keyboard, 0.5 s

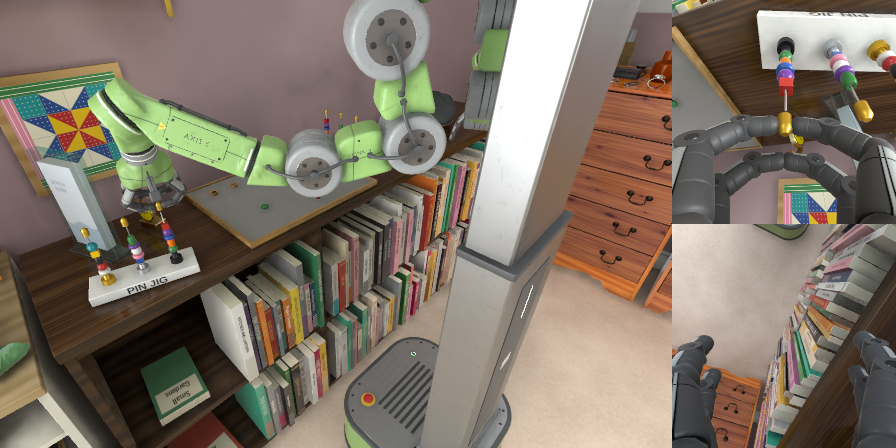R 469 463 1226, 0 100 0, -93 0 37, 126, tips 18 -74 147, 18 74 147, -18 74 147, -18 -74 147. L -392 378 675, -23 88 41, -87 0 -49, 8, tips 18 12 130, 18 -12 130, -18 -5 130, -18 6 130. Base. Camera 549, -2 55 83, 100 3 0

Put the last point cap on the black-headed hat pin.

L> f11 w1 x8
